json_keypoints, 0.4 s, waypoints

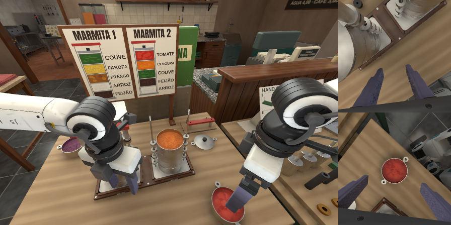R 317 -197 186, 0 0 -100, -73 68 0, 128. L 331 131 147, 0 0 -100, -26 -96 0, 55. Base. Head 0 37. Camera 157 0 550, 80 0 -61, 0 -100 0
{"right": {"points": [317.1, -196.4, 306.4, 371.4, -246.9, 186.5, 263.1, -146.3, 186.2]}, "left": {"points": [330.9, 131.1, 266.5, 320.7, 94.9, 146.6, 340.4, 167.0, 146.5]}, "base": [0.0, 0.0, 0.000], "head": [-0.002, 0.651]}

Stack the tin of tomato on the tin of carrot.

{"right": {"points": [316.6, -196.6, 166.2, 371.4, -246.7, 46.4, 262.4, -146.9, 46.0]}, "left": {"points": [331.2, 131.0, 266.9, 321.0, 94.8, 147.0, 340.6, 166.9, 146.9]}, "base": [0.1, 0.0, 0.000]}
